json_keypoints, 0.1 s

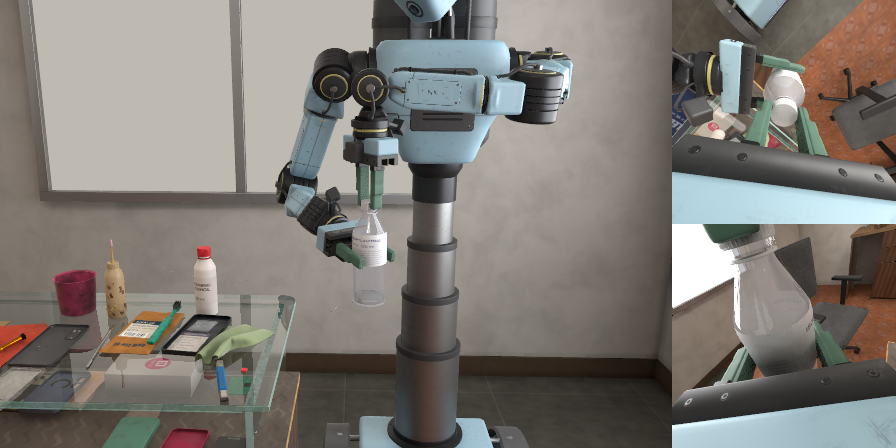R 363 -152 122, 81 56 -19, 57 -82 -1, 63. L 351 -161 230, 0 1 -100, 82 57 1, 31. Camera 1553 -185 493, -97 -3 -25, -3 100 0
{"right": {"points": [266.7, -218.8, 144.9, 339.8, -117.3, 122.6, 387.1, -185.7, 121.6]}, "left": {"points": [350.3, -162.4, 350.1, 371.7, -147.1, 230.3, 329.9, -175.8, 229.9]}}

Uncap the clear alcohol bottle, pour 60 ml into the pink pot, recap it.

{"right": {"points": [266.6, -219.2, 145.8, 341.1, -120.0, 123.2, 385.4, -183.9, 122.3]}, "left": {"points": [349.6, -162.3, 348.1, 372.6, -156.9, 228.4, 328.3, -163.6, 227.9]}}
